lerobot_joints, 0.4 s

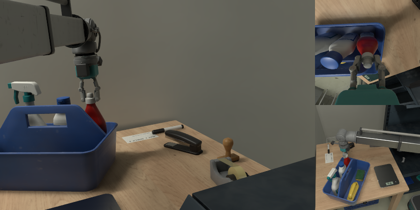R joints -66 246 246 0 -90 7, 449 889 215, 1 0 -100, 86 -52 0, 30. Torso joints 691. Camera 282 -23 400, 38 90 -24, 91 -40 -7
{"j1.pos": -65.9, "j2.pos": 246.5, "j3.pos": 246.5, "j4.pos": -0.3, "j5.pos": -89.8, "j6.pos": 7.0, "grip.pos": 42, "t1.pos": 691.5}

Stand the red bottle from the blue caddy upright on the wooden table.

{"j1.pos": -65.9, "j2.pos": 246.3, "j3.pos": 246.3, "j4.pos": -0.3, "j5.pos": -89.7, "j6.pos": 7.0, "grip.pos": 0, "t1.pos": 733.1}
